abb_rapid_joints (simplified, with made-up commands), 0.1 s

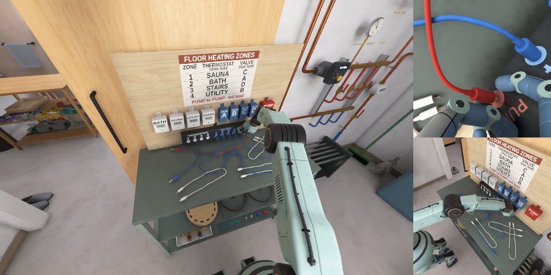R joints 26 60 47 21 46 -41, 703 -290 48, 42 3 -91, 91 6 42, 36, tips 0 28 99, 24 13 139, -21 8 138. Torso joints 277. Base. Camera 52 186 685, 72 -21 -66, -29 -96 0
MoveAbsJ [25.7,60.3,46.6,21.3,45.9,-40.7], v10, fine, tool0;
g_MoveTo 36.2;
Set_thumb [0.0,28.0,99.5];
Set_index [23.8,13.2,139.1];
Set_middle [-21.5,8.2,138.1];
Set_torso [277.2];
Set_base [0.0,0.0,0.0];

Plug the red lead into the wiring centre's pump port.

MoveAbsJ [25.7,60.6,46.1,21.2,46.1,-40.7], v20, fine, tool0;
g_MoveTo 32.7;
Set_thumb [0.0,28.0,101.0];
Set_index [21.8,10.8,142.0];
Set_middle [-15.7,11.6,141.1];
Set_base [0.1,0.0,0.0];
